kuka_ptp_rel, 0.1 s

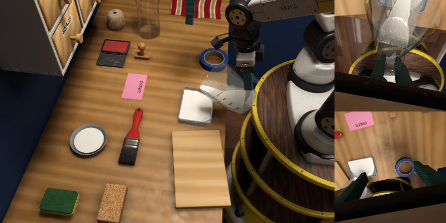R joints -10 12 0 90 -9 80 11, 543 -134 285, 0 0 -100, 0 -100 0, 110. L joints -34 1 -11 125 -4 70 20, 340 58 174, -24 3 -97, -10 -99 0, 22. Camera 499 739 894, 8 -60 -80, -99 -14 0

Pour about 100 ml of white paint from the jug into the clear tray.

L: GRIP(0.0)
